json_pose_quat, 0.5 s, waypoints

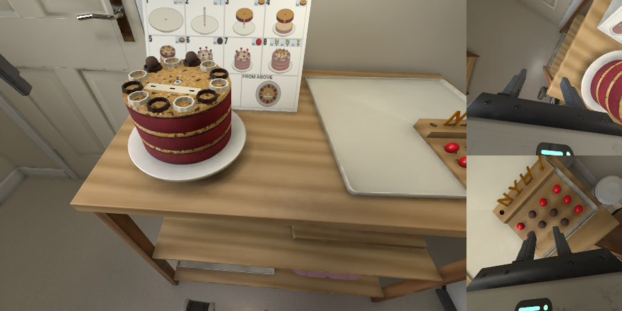R 429 -495 106, 41 -22 -88, -47 -88 0, 34. L 372 421 183, 25 7 -97, 26 -97 0, 68. Base. Camera 118 9 355, 66 8 -74, 11 -99 0
{"right": {"position": [0.429, -0.495, 0.106], "rotation": [0.057, 0.942, -0.235, 0.234], "gripper": 0.034}, "left": {"position": [0.372, 0.421, 0.183], "rotation": [0.018, -0.983, -0.130, -0.130], "gripper": 0.068}, "base": [0.000, 0.000, 0.000]}

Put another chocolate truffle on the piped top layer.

{"right": {"position": [0.422, -0.554, 0.064], "rotation": [0.073, 0.926, -0.289, 0.231]}, "left": {"position": [0.372, 0.421, 0.182]}}
